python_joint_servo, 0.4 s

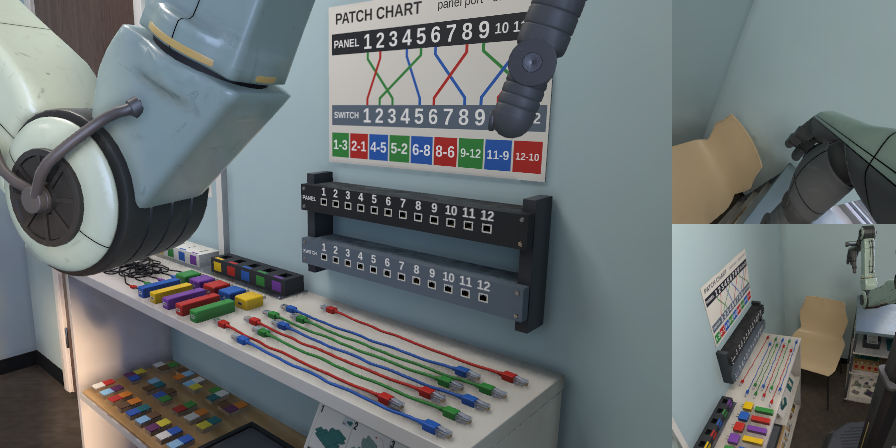R joints -2 45 107 -1 -115 1, 714 39 410, 0 0 -100, 100 0 0, 111, tips 19 -13 148, 25 125 149, 5 110 149, -16 118 146. Torso joints 701. Base. Camera 698 -254 411, -45 87 -20, 89 45 0
arm.servo_j([-0.039, 0.793, 1.859, -0.026, -2.006, 0.020])
arm.gripper.move(0.111)
arm.move_thumb(0.019, -0.013, 0.148)
arm.move_index(0.025, 0.125, 0.149)
arm.move_middle(0.005, 0.110, 0.149)
arm.move_ring(-0.016, 0.118, 0.146)
torso.move(0.701)
base.move(0.000, 0.000, 0.000)

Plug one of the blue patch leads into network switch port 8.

arm.gripper.move(0.083)
arm.move_index(0.019, 0.125, 0.148)
arm.move_middle(0.007, 0.055, 0.093)
arm.move_ring(-0.014, 0.048, 0.080)
